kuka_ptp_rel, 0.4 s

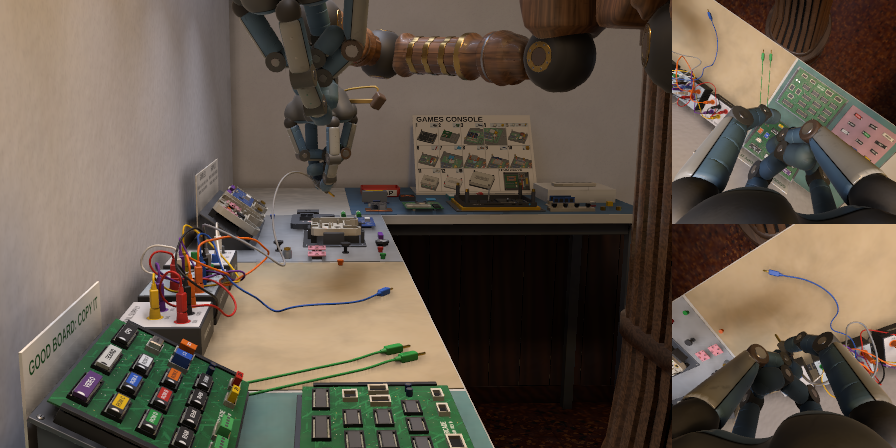R joints 56 91 -82 129 98 -97 56, 517 -209 205, -3 -1 -100, 95 30 -3, 0, tips 0 20 148, 14 1 176, 0 -24 106, -13 1 175. L joints 74 111 -81 104 134 -95 19, 543 365 364, -23 -30 -93, -95 26 15, 0, tips 0 -20 150, 20 0 179, 0 24 107, -20 0 179. Torso joints 300. Base. Camera 581 1174 383, -6 -98 -18, -100 6 0

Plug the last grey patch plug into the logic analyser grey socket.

R: PTP_REL {A1 11.51, A2 -4.22, A3 2.27, A4 1.13, A5 -8.37, A6 5.54, A7 -22.53}
L: PTP_REL {A1 -0.05, A2 -0.01, A3 -0.01, A4 -0.09, A5 0.00, A6 -0.05, A7 -0.02}
L: SET_thumb({thumb_x 0.0, thumb_y 0.3, thumb_z -2.2})
